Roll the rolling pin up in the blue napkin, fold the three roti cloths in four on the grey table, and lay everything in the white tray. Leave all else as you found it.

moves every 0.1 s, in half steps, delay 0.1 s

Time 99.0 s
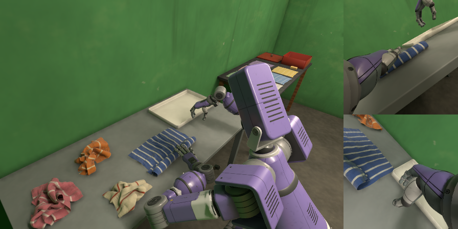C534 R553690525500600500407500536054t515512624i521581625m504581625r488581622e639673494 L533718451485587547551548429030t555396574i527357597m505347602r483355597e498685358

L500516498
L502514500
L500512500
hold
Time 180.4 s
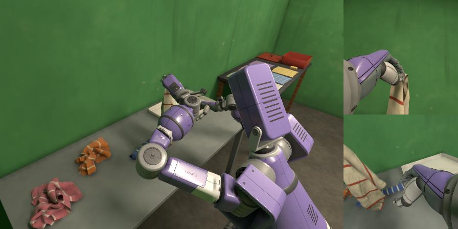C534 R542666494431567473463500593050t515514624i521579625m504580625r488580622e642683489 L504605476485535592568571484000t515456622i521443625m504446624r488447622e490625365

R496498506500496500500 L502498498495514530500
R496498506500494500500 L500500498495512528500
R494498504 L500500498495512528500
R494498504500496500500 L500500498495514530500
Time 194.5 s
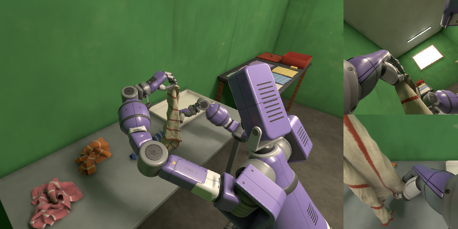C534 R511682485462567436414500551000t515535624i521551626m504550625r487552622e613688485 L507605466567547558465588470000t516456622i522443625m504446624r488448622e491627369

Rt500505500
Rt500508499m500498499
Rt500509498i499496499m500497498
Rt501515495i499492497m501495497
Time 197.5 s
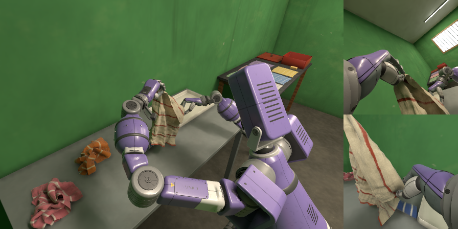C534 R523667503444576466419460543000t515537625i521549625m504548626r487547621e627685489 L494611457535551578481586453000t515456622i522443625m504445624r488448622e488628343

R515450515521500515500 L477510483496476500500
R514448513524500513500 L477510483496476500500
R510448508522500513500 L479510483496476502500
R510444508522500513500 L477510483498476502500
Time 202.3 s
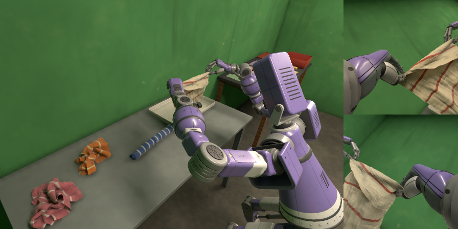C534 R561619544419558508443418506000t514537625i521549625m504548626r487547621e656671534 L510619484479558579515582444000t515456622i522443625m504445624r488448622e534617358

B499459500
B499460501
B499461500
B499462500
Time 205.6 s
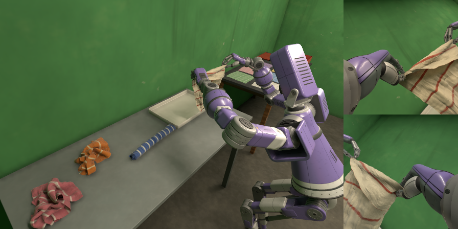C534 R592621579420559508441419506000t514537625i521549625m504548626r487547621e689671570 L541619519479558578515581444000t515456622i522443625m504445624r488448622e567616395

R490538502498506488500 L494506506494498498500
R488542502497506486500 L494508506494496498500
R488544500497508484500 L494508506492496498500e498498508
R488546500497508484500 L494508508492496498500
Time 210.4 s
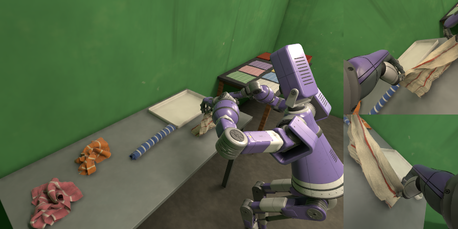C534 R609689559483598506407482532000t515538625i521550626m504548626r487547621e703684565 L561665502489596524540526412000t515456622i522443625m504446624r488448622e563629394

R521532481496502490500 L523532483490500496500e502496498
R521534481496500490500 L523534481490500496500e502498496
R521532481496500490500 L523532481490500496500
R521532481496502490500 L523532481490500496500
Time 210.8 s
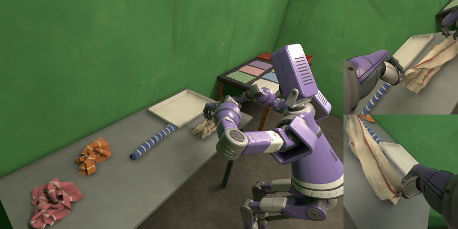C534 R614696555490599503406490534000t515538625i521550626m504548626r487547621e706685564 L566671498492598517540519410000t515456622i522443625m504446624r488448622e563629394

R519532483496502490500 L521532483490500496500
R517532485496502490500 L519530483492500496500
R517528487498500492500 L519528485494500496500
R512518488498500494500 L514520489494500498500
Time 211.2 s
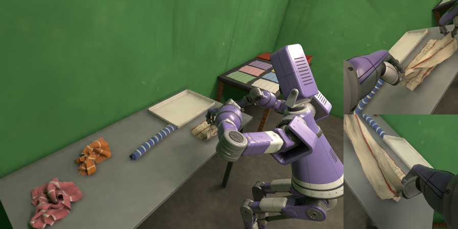C534 R618703551497600501406497535000t515538625i521550626m504548626r487547621e708687563 L570678494495599511541512409000t515456622i522443625m504446624r488448622e563631393

R508512492 L508514492496500498500
R502506496
hold
hold
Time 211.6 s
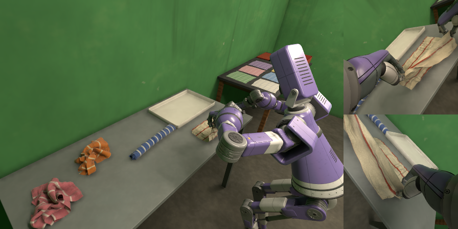C534 R620706549500600500406500535000t515538625i521550626m504548626r487547621e709687562 L573681492496600508541509409000t515456622i522443625m504446624r488448622e563632393

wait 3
R500502500500502500500 L502516498498496500500
R502506500500504500500 L504534498496492498500
R502510500500506500500 L506556498494490498500
R502510500500508500500 L506564498494488498500
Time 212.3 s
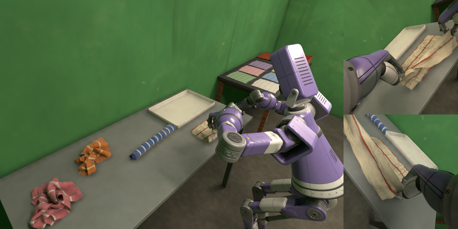C534 R620706549500600500407500536000t515538625i521550626m504548626r487547621e709688562 L573684492497600507544507410000t515456622i522443625m504446624r488448622e562633394

R500510498500508500500 L508568496494486496500e489512528
R502510498500508500500 L506564496494486496500
R502508498500506500500 L506554498496488498500
R502508500500504500500 L504546498496490498500
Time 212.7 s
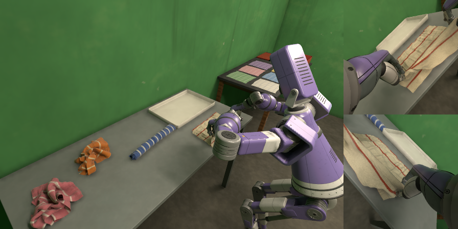C534 R621708549500600500409500541000t515538625i521550626m504548626r487547621e709689561 L574697491499600502552503414000t515456622i522443625m504446624r488448622e560635399

R500506500500502500500 L504532500496494500500
R500504500500502500500 L502518500498496500500
L502508500
Rt502520492i499488495 L500504498
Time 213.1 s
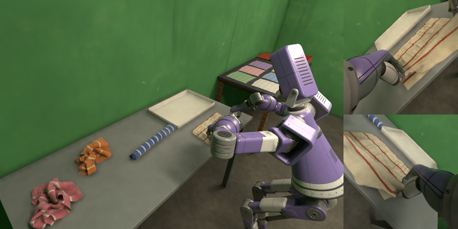C534 R621709549500600500410500543000t515538625i521550626m504548626r487547621e709690560 L575705491500600500556500417000t515456622i522443625m504446624r488448622e559638403

Rt502515495i499492497m500497498r500502501 Lt501491497
Rt501506498i500501500m500504499r500507501 Lt501492497i499508498m500501500
Rt500499499i500506500m500508499r500507500
Ri500508500m501508499r500507500
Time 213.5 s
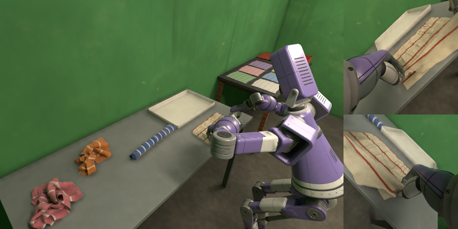C534 R621709549500600500410500544000t515539625i521551626m503549626r487549622e709690560 L575705491500600500556500417000t515456622i522443625m504445624r488448622e559639403

Rt500497500i500505499r500505500 Lt501494498i499507498r500501500
Rr500504500 Lt501495499i499506498
Rt500497500m500502501r500503500 Lt501498499i499504498m500499500r500499500
R500502500t500496500i500502500m500503501r500504500 L500502500t500504501i500500499m500497501r500494500
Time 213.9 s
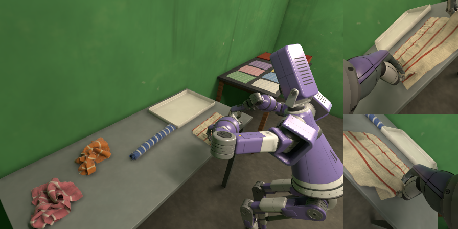C534 R621709549500600500410500543005t515537624i521558625m504557625r487557622e709690560 L575705491500600500556500417000t515457622i521444625m504446624r488449622e559639403

Rt500496500i500503500m500504500r500504500 Lt500510502i500496500m500494501r500492500
Rm500503500 Lt500511502i500495500r500492500
Lt500507501
hold
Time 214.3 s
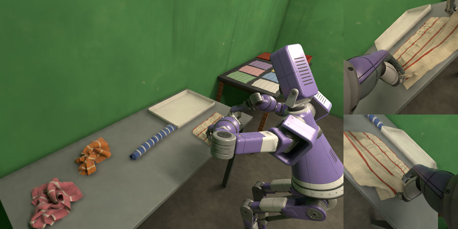C534 R621710549500600500410500543012t515533624i521561625m504561625r487561622e709690560 L575705491500600500556500417009t515465624i521441625m504440625r488441621e559639403

hold
Rt500497500i500503500m500503500r500503500 Lt500503500i500497500m500497500r500497500
hold
Lm500497500r500497500
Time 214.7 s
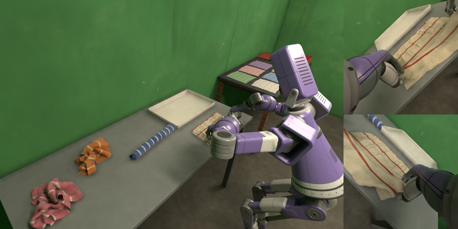C534 R621710549500600500410500543014t515532624i521562625m504562625r487562622e709690560 L575705491500600500556500417014t515468624i521438625m504439625r488438621e559639403

hold
Rt500497500i500502500m500502500r500503500 Lt500503500i500497500m500497500r500497500
Rt501496500i500503500m500503500r500504500 Lt500504500m500496500r500496500
Rr500503500 Lm500497500r500497500
Rm500502500
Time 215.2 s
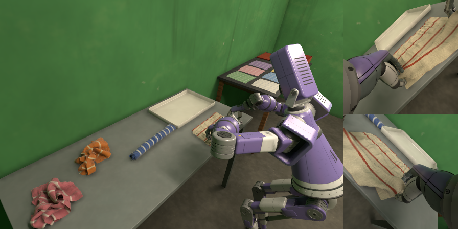C534 R621710549500600500410500543021t514529624i521565625m504565625r487566622e709690560 L575705491500600500556500417022t515471624i521435625m504435625r488434621e559639403

Rt500498500i500503500m500503500r500502500 Lt500502500i500497500m500498500r500498500
hold
hold
hold
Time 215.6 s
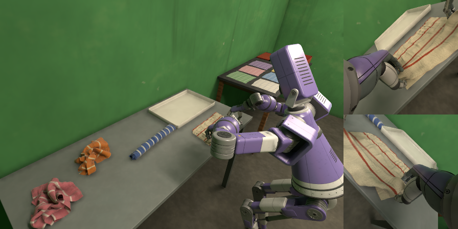C534 R621710549500600500410500543029t515525624i521569625m504569625r487570622e709690560 L575705491500600500556500417029t514475624i521431625m504431625r488430622e559639403

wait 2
R500492500500502500500t500498500i500501500m500501500r500501500 L498494500500498500500t501502500i500499500m500499500r500499500
R500484500t500497500i500502500m500502500r500503500 L498488500t501503500i500497500m500497500r500497500
R500470502500504500500t500496500i500503500m500503500r500504500 L498476500500494500500t500504500m500496500r500496500
R500460502500506500500r500502500 L496468500500492500500t500503500
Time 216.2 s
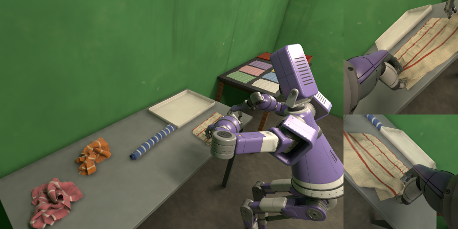C534 R621708549500600500410500544033t515523624i521571625m504571625r487572622e709690560 L575704491500600500557500418033t515477624i521429625m504429625r488429622e559638403

R500452504500508500500t500496500i500504500m500504500r500504500 L494462500500492500500t500504500i500496500m500496500r500496500
R500454506500508500500t500498500i500502500m500502500r500502500 L494464500498492498500i500497500
R500460506498508500500t500496500i500504500m500504500r500504500 L494468504t500504500i500496500m500496500r500496500
R498468506t500498500m500502500r500502500 L492476508500496500500m500498500r500498500
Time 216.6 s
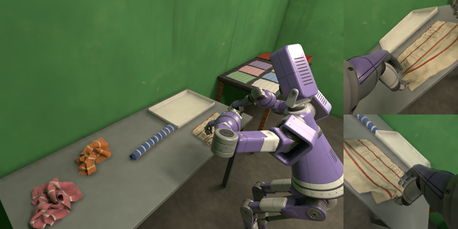C534 R621698550500600500413500549040t515519624i521574625m504574625r487575622e704687563 L574696491501600500562499422041t515481624i521425625m504425625r488424622e559635402

R496482508500504498500t500497500m500503500r500502500 L488486512500496500500e500488510
R489492514 L485494515e498488512
R479498523m500501500 L475500527e497490524
R467500535 L464502541
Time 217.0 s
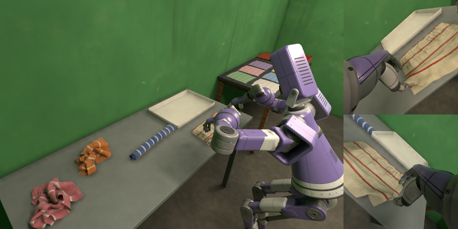C534 R619695552501600500414501551045t515516624i521577625m504577625r487577622e700686564 L571694493501600500563499423045t515483624i521423625m504423625r488423622e559633404

R456502542 L456504552
R452500546 L452504558
R454500544 L456506554
R460502538 L462508545
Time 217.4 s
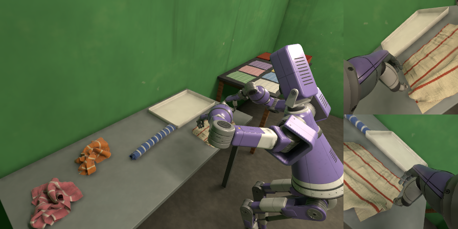C534 R610695560501600499414501551046t515516624i521577625m504578625r487577622e695685564 L562695504501600499563499423045t515483624i521423625m504423625r488423622e557632412

R465508533500504502500 L466514539502496502500e497500536
R469518527500508502500 L471520535502492502500
R471528525502512502500 L475526533502488502500
R473532523502514502500 L477532527502486502500
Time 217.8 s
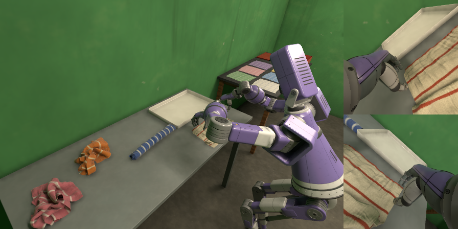C534 R603697567500600499416501554046t515516624i521577625m504578625r487577622e689685564 L555698512500600500566500425045t515483624i521423625m504423625r488423622e556633420

R477536521502516502500 L479536523502484502500
R481536515502516502500 L483534519502484502500
R488530512502514500500 L489528514500486500500
R494518508500510500500 L494518508500490500500
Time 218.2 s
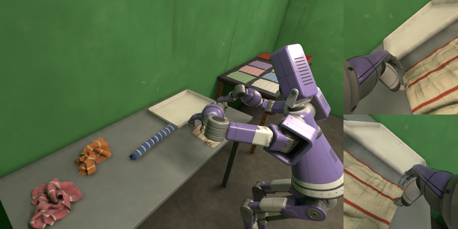C534 R599705571500600500422499563046t515516624i521577625m504578625r487577622e687688562 L551705516499600501574501433045t515483624i521423625m504423625r488423622e556636427

R496508504 L498508504
hold
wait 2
R502502500 L500502500
R502504502 L500504500
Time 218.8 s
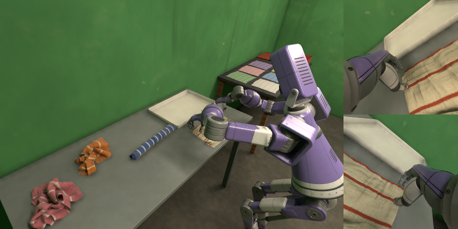C534 R598706571500600500424500565046t515516624i521577625m504578625r487577622e686689561 L551706517499600500576501435045t515483624i521423625m504423625r488423622e556638429

R502508504 L500508500
R502512504502500502500 L502512502
R504516504 L502516502
R504518506 L502518502e500502504
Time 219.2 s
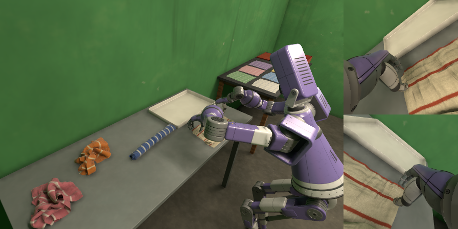C534 R598708572499600501424499565046t515516624i521577625m504578625r487577622e687689561 L551708517499600500576501435045t515483624i521423625m504423625r488423622e556639429

R502518506 L502518502
R502518506 L504516502502500502500
R502518506 L504516502
R504516506 L502514502
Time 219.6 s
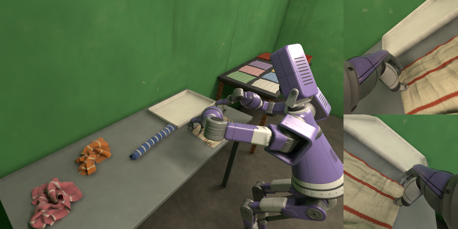C534 R599711573499600501424498565046t515516624i521577625m504578625r487577622e689690560 L551711518499600501576501435045t515483624i521423625m504423625r488423622e556640430

R502510504 L502510502
R502506502 L502506500
L500504500
L500502500
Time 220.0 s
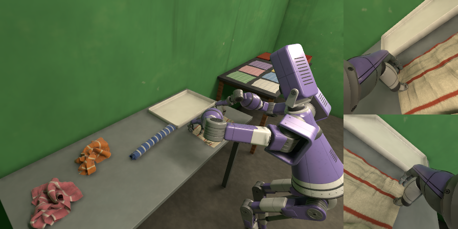C534 R599714574499600501424498565046t515516624i521577625m504578625r487577622e690691560 L552714518499600501576502435045t515483624i521423625m504423625r488423622e556641431

R500500502
hold
hold
R500502500 L500502500
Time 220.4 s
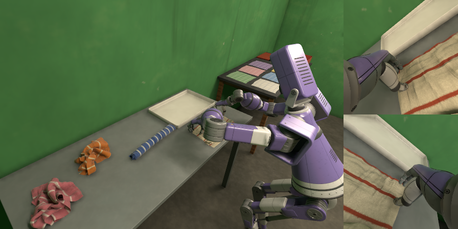C534 R599714574499600501424498565046t515516624i521577625m504578625r487577622e690691560 L552714518499600501576502435045t515483624i521423625m504423625r488423622e556642431

R500506500 L500506500
R500508500 L500508500
R500510498 L500510500
hold
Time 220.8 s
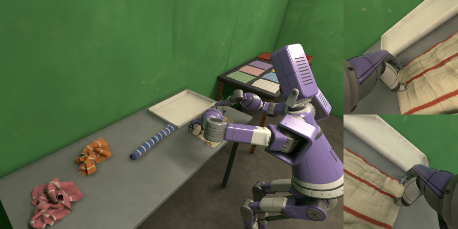C534 R599714574498600501424498565046t515516624i521577625m504578625r487577622e690691560 L552714518499600501576502435045t515483624i521423625m504423625r488423622e556642431

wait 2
Lm500499500
R500508500500500498500t501499501 L498508500498500498500t501501501
R498508502498500496500 L498508500496500498500
Rt501499501 L498506500498500498500t502501501
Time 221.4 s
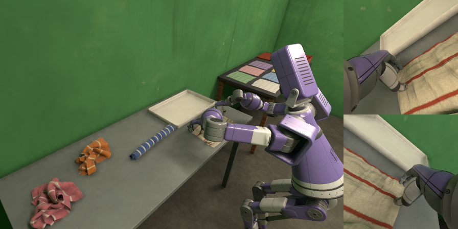C534 R599714574499600501424499565045t515517624i521577625m504578625r487577622e690691560 L552714518500600500576500435045t514483624i521423625m504423625r488423622e556642431

R500508500t501499500
Li500499501m501499501
Ri499501500 Lt501501500
Rt501499500
hold
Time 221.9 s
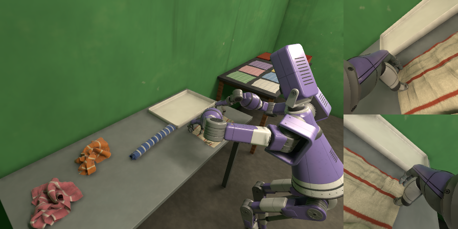C534 R599714574500600500424500565046t515516624i521577625m504577625r487577622e689691560 L552714518500600500576500435046t515484625i521423626m504423625r488423622e556642431

hold
L500508498
Rt501501500i500498500m500498500r500499500 Lt500499500i500501500r500502500
R500508500498500500500t501506500i500497500r500495500 Lt500495499i500504499m500501500r500507500
Rt501513498i500493499m500497499 Lt500490498i500506499m500503499
Rt501518497i500491499m500495499r500495500 Lt500488498i500507499m500504499
Rt501516497i500492499m500495499r500496500 L500508500t500490498i500506499m500504499r500502500
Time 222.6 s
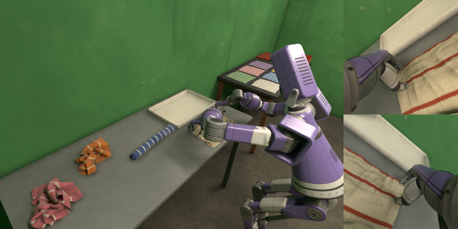C534 R599714574500600500424500565039t515520624i520574625m504575625r487574622e689691560 L552714518500600500576500435040t515480624i521426625m505424625r488428622e556642431

Rt500508498m500496500r500496500 Lt501491499i499507499m500504500r500502500
R500508498t499487502i501505501m500502501r500503500 L500508498t500496500i500504500r500503500
Rt499485503i501507502 L500508498t500501501r500503500
R500500500500500500500i501509502m500504502 L500500500500500500500m500502501r500504500
